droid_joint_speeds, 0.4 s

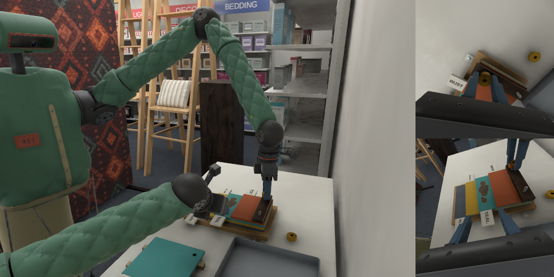R joints 71 18 -77 97 -80 56 -38, 691 250 96, -22 73 -64, 96 28 0, 60. L joints -42 146 7 103 -48 42 55, 756 446 82, 1 0 -100, 56 -83 1, 27. Torso joints 640. Camera 1125 -296 530, -61 73 -30, 77 64 -1

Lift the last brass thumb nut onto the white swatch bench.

[0.00, 0.00, 0.00, 0.00, 0.00, 0.00, 0.00, 0.46, 0.01, 0.03, -0.03, 0.01, 0.03, -0.04, 2.05, 0.99, 0.002]
